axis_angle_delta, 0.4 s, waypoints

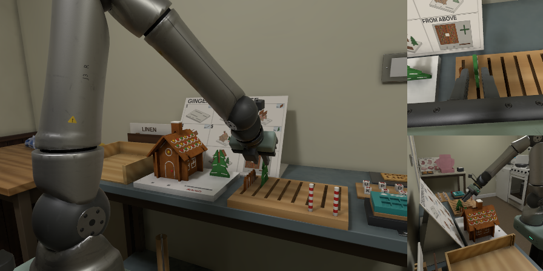R 486 -196 96, 74 -1 -67, -1 -100 0, 20. Base. Camera -212 -390 299, 87 47 -18, 47 -88 -4

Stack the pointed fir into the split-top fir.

position: 1.4 -0.2 -2.7
base: 0.0 0.0 0.0
